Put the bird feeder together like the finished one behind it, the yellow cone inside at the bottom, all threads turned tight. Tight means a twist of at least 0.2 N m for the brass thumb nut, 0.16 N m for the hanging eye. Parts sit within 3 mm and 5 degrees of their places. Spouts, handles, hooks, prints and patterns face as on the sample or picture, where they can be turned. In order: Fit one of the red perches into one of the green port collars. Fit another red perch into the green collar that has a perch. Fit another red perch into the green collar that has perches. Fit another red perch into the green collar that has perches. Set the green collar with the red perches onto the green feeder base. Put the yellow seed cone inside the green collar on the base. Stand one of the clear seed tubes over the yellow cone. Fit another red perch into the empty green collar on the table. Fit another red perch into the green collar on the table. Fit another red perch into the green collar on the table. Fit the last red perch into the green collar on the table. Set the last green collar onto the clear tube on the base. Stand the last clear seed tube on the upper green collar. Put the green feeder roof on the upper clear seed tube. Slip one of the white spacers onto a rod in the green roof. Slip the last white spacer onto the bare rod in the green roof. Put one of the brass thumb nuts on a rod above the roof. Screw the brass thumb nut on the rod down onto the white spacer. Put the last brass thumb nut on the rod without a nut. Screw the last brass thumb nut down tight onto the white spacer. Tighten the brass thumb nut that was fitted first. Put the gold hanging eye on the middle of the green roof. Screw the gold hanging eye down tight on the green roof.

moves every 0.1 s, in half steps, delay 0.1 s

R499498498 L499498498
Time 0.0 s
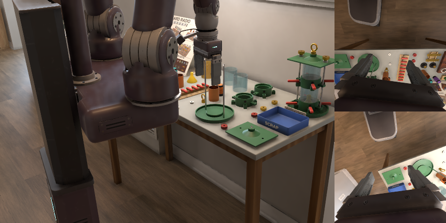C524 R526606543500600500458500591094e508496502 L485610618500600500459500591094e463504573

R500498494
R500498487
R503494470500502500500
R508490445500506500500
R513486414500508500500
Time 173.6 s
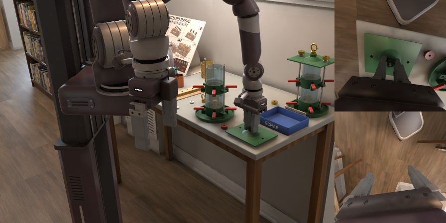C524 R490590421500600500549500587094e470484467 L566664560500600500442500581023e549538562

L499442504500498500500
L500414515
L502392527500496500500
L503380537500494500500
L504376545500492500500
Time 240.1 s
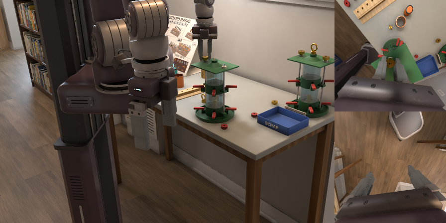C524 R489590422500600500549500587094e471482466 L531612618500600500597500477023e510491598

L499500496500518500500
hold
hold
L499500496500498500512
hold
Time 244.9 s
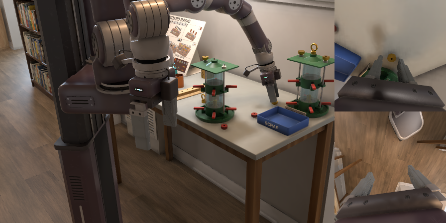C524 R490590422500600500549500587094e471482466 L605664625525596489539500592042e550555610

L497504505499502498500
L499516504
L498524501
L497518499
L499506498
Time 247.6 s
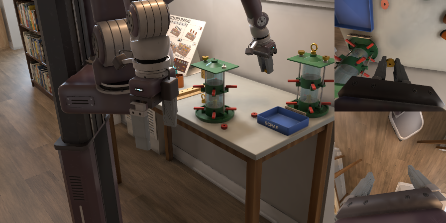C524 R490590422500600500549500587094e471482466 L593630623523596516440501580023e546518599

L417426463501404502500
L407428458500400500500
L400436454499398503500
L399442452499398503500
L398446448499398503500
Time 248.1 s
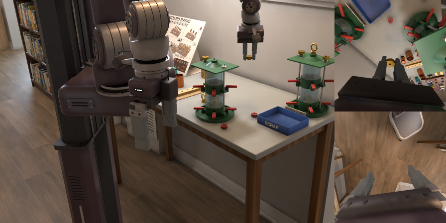C524 R490590422500600500549500587094e471482465 L574614614505596527401501514023e532501586

L395448447499400503500
L402454447499406503500
L416468453499422503500
L437486465499442503500
L462508478499464503500
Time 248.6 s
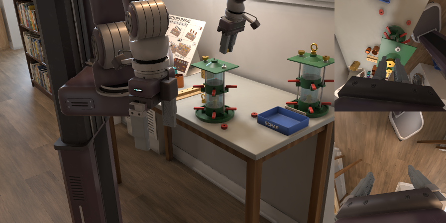C524 R489590422500600500549500587094e471482465 L547601600481596520427500431023e518490579

L482524489500480500500
L492528496500492500500
L498522501
L501514502
L498506501
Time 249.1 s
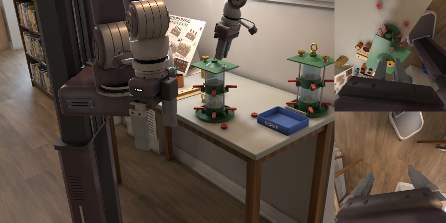C524 R490590422500600500549500587094e471482465 L544607598478596517437500422023e520492580

hold
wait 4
L500500500
hold
L500500500
hold
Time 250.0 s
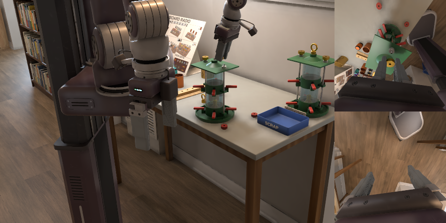C524 R490590422500600500549500587094e471482465 L544607598478596517437500422023e520493580

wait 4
L506502494
L513504488
L513508488
L510510491
L505512496
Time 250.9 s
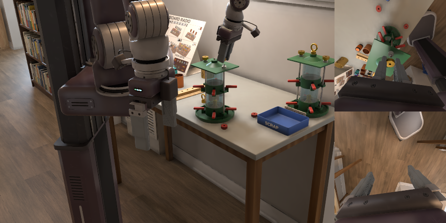C524 R490590422500600500549500587094e471482465 L546608596478596517437500422023e522494579

L502512499
L498510501
L498508501
hold
hold
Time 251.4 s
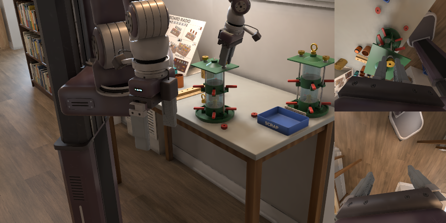C524 R490590422500600500549500587094e471482465 L547612596478596517437500422023e525496579

hold
L498502501500504500500
L498502501500512500500
L498502501500528500500
L498502501500546500500
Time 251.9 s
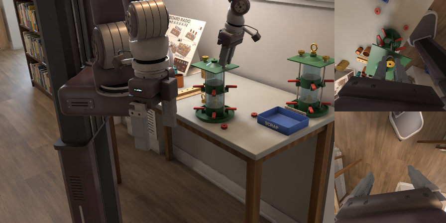C524 R490590422500600500549500587094e471482465 L546612596480596519432500427023e525496579

L498502501500566500500
L498502501500578500500
L498502501498572501500
L498502501498558501500
L498502501498536501500
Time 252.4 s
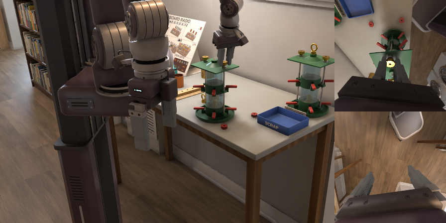C524 R489590422500600500549500587094e471482465 L546612596494596527403500477023e520494576

L498502501498518501512
L498502501500508500500
hold
hold
hold
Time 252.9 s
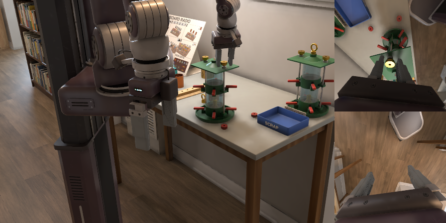C524 R490590422500600500549500587094e471482465 L546612596498596527400500490035e519493576

L498498501498496501500
L498498501496490501500
L498498501491478499500
L498500501489466497500
L498500501484452495500
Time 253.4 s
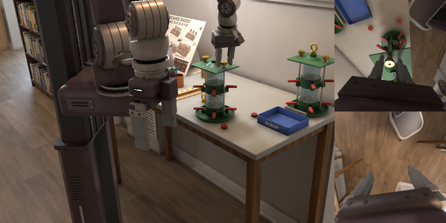C524 R490590422500600500549500587094e471482465 L546612595495597523402500478035e519493577

L498498501481446491500
L498498501482442489500
L498498501484442488500
L500498500486438488500
L502498499488434489500
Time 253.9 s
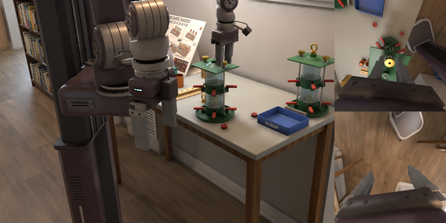C524 R490590422500600500549500587094e471482465 L546612596496600504426500433035e519492583

L502498499493424492500
L500498500499418496500
L498498501500428500500
L498498501500444500500
L500500500500464500500
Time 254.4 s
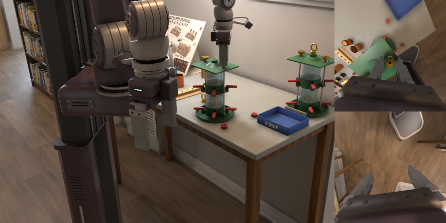C524 R490590422500600500549500587094e471482465 L546611596500600500484500401035e517491585

L500500500500482500500
hold
hold
hold
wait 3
L500498500500500500478
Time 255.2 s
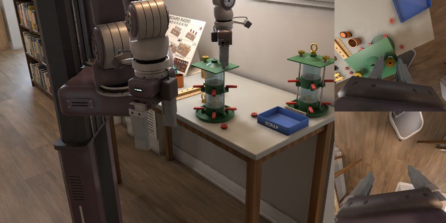C524 R490590422500600500549500587094e471482465 L546611596500600500496500400035e517491585

hold
hold
hold
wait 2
L499500498500534500500
L499500498502570499500
